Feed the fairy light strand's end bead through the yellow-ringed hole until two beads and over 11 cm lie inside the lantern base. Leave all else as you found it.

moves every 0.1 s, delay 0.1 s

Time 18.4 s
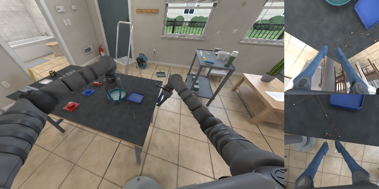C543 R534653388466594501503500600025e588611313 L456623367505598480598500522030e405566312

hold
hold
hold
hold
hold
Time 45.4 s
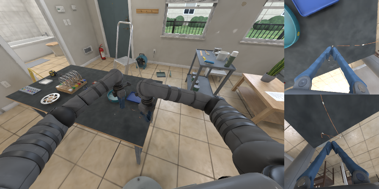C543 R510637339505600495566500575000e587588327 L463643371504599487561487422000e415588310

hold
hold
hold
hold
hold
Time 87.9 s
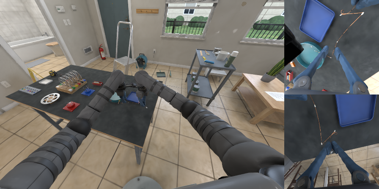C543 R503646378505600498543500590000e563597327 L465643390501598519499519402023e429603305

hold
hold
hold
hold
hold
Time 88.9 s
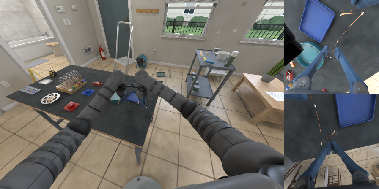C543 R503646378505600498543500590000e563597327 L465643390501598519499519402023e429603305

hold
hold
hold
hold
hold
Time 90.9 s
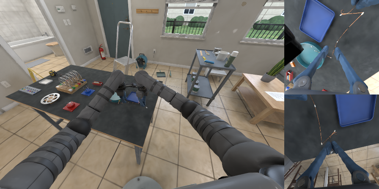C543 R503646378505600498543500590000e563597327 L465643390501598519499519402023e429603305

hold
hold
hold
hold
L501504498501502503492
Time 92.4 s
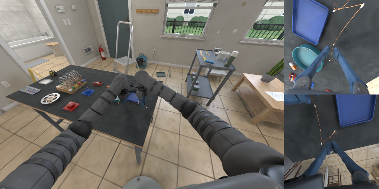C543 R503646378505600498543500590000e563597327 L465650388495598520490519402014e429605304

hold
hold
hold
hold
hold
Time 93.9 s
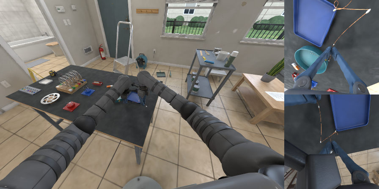C543 R503649385498600501541500591000e563599326 L465654396488597521490520403000e436600308

hold
hold
hold
hold
hold
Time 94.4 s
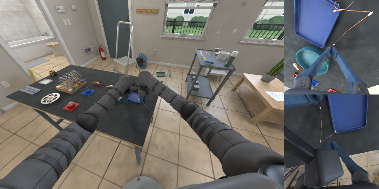C543 R502649386496600502541500591000e562599326 L465655397486597521490520403000e437599308

hold
hold
hold
hold
hold
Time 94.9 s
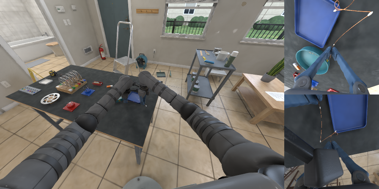C543 R502649386496600502541500591000e562599326 L465655397486597522490520403000e437599308

hold
hold
hold
hold
hold
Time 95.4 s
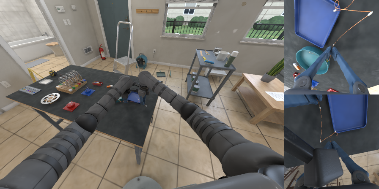C543 R502649386496600502541500591000e562599326 L465655397486597522490520403000e437599308

hold
hold
hold
hold
hold
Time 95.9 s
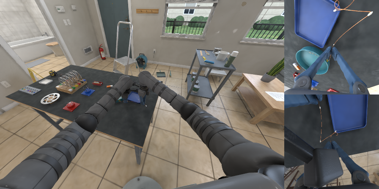C543 R502649386496600502541500591000e562599326 L465655397486597522490520403000e437599308

hold
hold
hold
hold
hold
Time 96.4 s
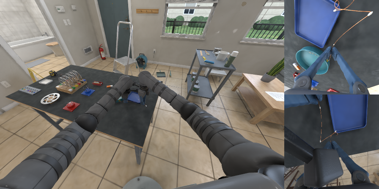C543 R502649386496600502541500591000e562599326 L465655397486597522490520403000e437599308

hold
hold
hold
hold
hold
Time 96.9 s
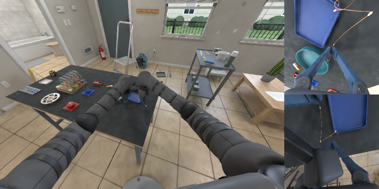C543 R502649386496600502541500591000e562599326 L465655397486597522490520403000e437599308

hold
hold
hold
hold
hold
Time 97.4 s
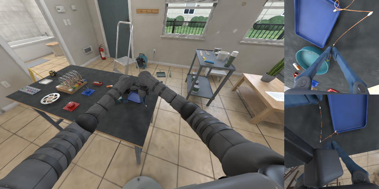C543 R502649386496600502541500591000e562599326 L465655397486597522490520403000e437599308

hold
hold
hold
hold
hold
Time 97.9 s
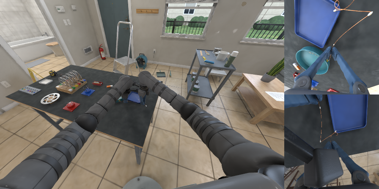C543 R502649386496600502541500591000e562599326 L465655397486597522490520403000e437599308

hold
hold
hold
hold
hold
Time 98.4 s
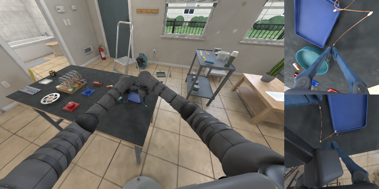C543 R502649386496600502541500591000e562599326 L465655397486597522490520403000e437599308

hold
hold
hold
hold
hold
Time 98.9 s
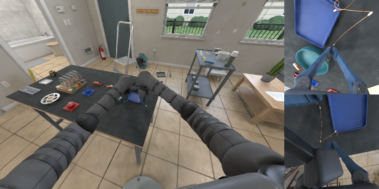C543 R502649386496600502541500591000e562599326 L465655397486597522490520403000e437599308

hold
hold
hold
hold
hold
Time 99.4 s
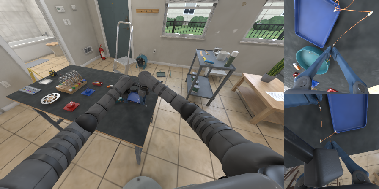C543 R502649386496600502541500591000e562599326 L465655397486597522490520403000e437599308

R500500501 L500500501
R500500502 L500501502
R500501503 L500501503
R500501504 L500501503
R500500504 L500500504
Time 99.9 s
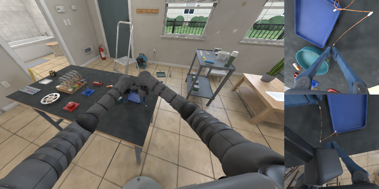C543 R503650386496600502541500591000e562599326 L465655398486597521490520403000e437598309

R499500503 L500500504500501500500
R497500499500502500500 L499500503500503500500
R495501494500504500500 L498501501500505500500
R493501490500505500500 L496502499500507501500
R491501487500506500500 L495502497500509501500
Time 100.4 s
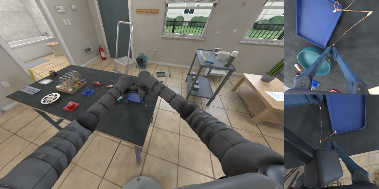C543 R501650386496600502543500590000e561599326 L464655399487597522486520403000e437598309

R489501486500506500500 L494502497500509501500
R488502486500506500500 L493502498500509501500
R487502489500505500500 L491502499500508501500
R485501491500505500500 L490502500500508501500
R484500493500505500500 L488502501500507500500
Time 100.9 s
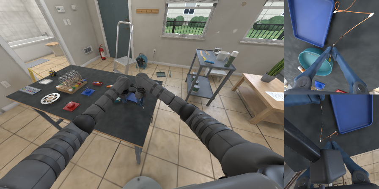C543 R497650381496600502551500586000e560601325 L461656398488596524473520406000e432600308

R484501494500505500500 L488502502500506500500
R486501496499504500500 L489501502500505500500
R488501497499503500500 L492501502500505500500
R493500498
hold
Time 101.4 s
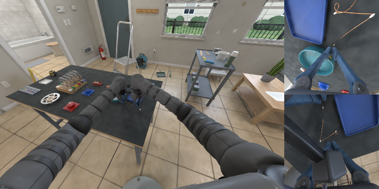C543 R490651379497600502556500583000e556600325 L457657399490596525465520408000e429600307

hold
hold
hold
hold
hold
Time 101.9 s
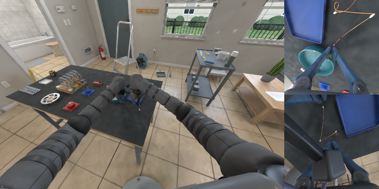C543 R490651378497600502556500583000e556600325 L457657399491596525465520409000e429600307

hold
hold
hold
hold
hold
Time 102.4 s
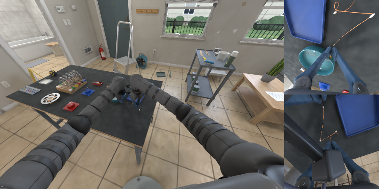C543 R490651378497600502556500583000e556600325 L457657399490596525465520409000e429600307

hold
hold
hold
hold
hold
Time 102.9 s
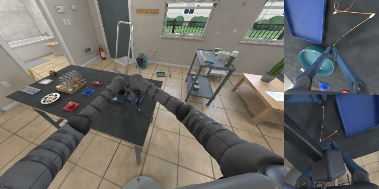C543 R490651378497600502556500583000e556600325 L457657399490596525465520409000e429600307

hold
hold
hold
hold
hold
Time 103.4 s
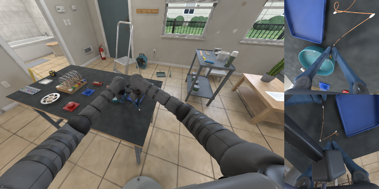C543 R490651378497600502556500583000e556600325 L457657399490596525465520409000e429600307

hold
hold
hold
hold
hold
